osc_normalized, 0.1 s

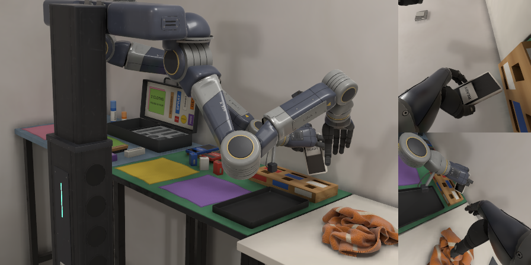R 388 -456 204, 0 0 -100, 86 50 0, 96, tips 15 -12 123, 21 106 124, 4 106 125, -13 107 122, -28 104 102. L 579 -261 150, 86 27 -44, -42 85 -31, 58, tips 16 -10 125, 24 -83 125, 6 -83 125, -10 -43 56, -22 -42 51. Base. Camera -834 -1268 628, 65 72 -25, 74 -67 2

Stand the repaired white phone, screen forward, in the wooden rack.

[0.000, 0.000, 0.000, 0.000, 0.000, 0.000, -1.00, 0.000, 0.000, 0.000, 0.000, 0.000, 0.000, 0.000, 0.000, 0.000, 0.000, 0.000, 0.000, 0.000, 0.000, 0.000, 0.001, -0.026, 0.000, 0.071, -0.029, -0.081, 0.11, 0.000, 0.000, 0.000, 0.000, 0.000, 0.000, 0.000, 0.000, 0.000, 0.000, 0.000, 0.000, 0.000, 0.000, 0.000, 0.000, 0.000, 0.000]
